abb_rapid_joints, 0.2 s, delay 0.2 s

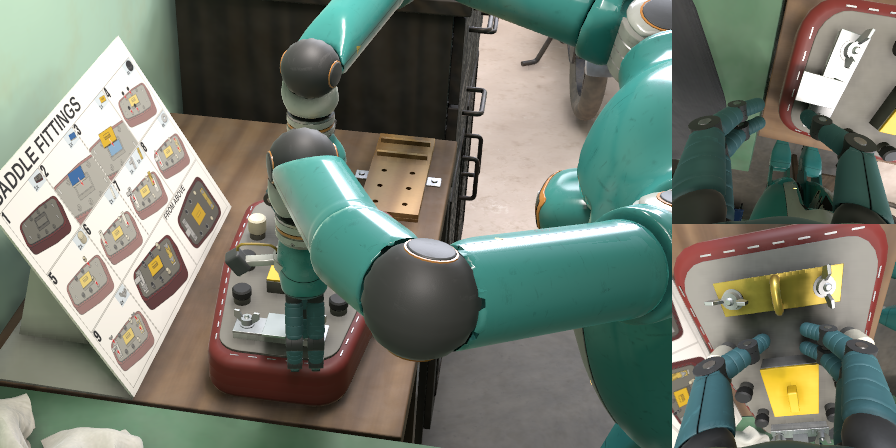R joints 114 47 -87 97 -79 80 77, 480 -55 79, 0 0 -100, -100 7 0, 32, tips 0 -24 144, 12 25 145, -12 25 145. L joints 110 73 -85 116 -79 81 -12, 437 196 98, 0 0 -100, 21 -98 0, 39, tips 0 27 145, 12 -29 147, -12 -29 147. Torso joints 438. Base. Camera 239 1149 912, 14 -82 -56, -98 -18 1
T_ROB_R: MoveAbsJ [113.7,47.0,-87.1,97.3,-79.4,79.6,77.2], vmax, fine, tool0;
T_ROB_R: g_MoveTo 31.9;
T_ROB_R: Set_thumb [0.0,-24.0,144.0];
T_ROB_R: Set_index [11.5,25.1,145.1];
T_ROB_R: Set_middle [-11.5,25.1,145.1];
T_ROB_L: MoveAbsJ [110.1,73.1,-85.2,116.2,-78.8,80.7,-12.0], vmax, fine, tool0;
T_ROB_L: g_MoveTo 38.7;
T_ROB_L: Set_thumb [0.0,26.9,144.8];
T_ROB_L: Set_index [11.5,-29.1,146.7];
T_ROB_L: Set_middle [-11.5,-28.8,146.5];
Set_torso [438.3];
Set_base [0.0,0.0,0.0];

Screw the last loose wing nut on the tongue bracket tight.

T_ROB_R: MoveAbsJ [113.1,46.8,-87.5,97.2,-79.7,79.3,77.1], vmax, fine, tool0;
T_ROB_R: g_MoveTo 39.4;
T_ROB_R: Set_thumb [0.0,-28.1,145.0];
T_ROB_R: Set_index [11.5,26.9,146.7];
T_ROB_R: Set_middle [-11.5,26.8,146.7];
T_ROB_L: MoveAbsJ [110.7,68.5,-84.7,114.1,-79.1,81.1,-9.2], vmax, fine, tool0;
T_ROB_L: g_MoveTo 40.8;
T_ROB_L: Set_thumb [0.0,28.8,145.5];
T_ROB_L: Set_index [11.5,-28.7,146.6];
T_ROB_L: Set_middle [-11.5,-28.2,146.7];
Set_base [-0.1,0.0,0.0];
